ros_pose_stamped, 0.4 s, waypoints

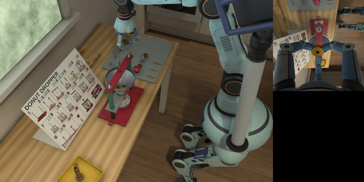R 482 14 343, 1 0 -100, -85 53 0, 26, tips 0 -23 132, 17 9 132, -18 10 132. Base. Camera 86 862 1120, 24 -60 -77, -93 -37 0
pose: {position: {x: 0.4815, y: 0.0138, z: 0.3426}, orientation: {x: -0.483, y: 0.876, z: 0.000, w: 0.003}}
gripper: {position: 0.0258}
thumb: {thumb_x: 0.0000, thumb_y: -0.0233, thumb_z: 0.1318}
index: {index_x: 0.0172, index_y: 0.0091, index_z: 0.1319}
middle: {middle_x: -0.0175, middle_y: 0.0095, middle_z: 0.1316}
base: {forward: 0.0000, left: 0.0000, turn_left: 0.000}

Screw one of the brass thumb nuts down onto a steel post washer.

pose: {position: {x: 0.4806, y: 0.1625, z: 0.3417}, orientation: {x: -0.581, y: 0.814, z: 0.007, w: 0.002}}
gripper: {position: 0.0110}
thumb: {thumb_x: 0.0000, thumb_y: -0.0168, thumb_z: 0.1287}
index: {index_x: 0.0076, index_y: 0.0045, index_z: 0.1259}
middle: {middle_x: -0.0078, middle_y: 0.0044, middle_z: 0.1258}
